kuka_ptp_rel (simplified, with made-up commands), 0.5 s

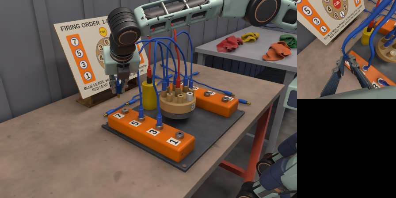R joints -62 68 -12 34 -26 80 97, 534 497 978, 49 -34 -80, -57 -82 -1, 16. Torso joints 363. Base. Camera -32 1007 1311, 58 -68 -45, -76 -65 0

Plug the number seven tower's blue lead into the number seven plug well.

PTP_REL {A1 -0.35, A2 0.10, A3 -1.36, A4 8.31, A5 -0.42, A6 -5.41, A7 5.68}
GRIP(0.0)
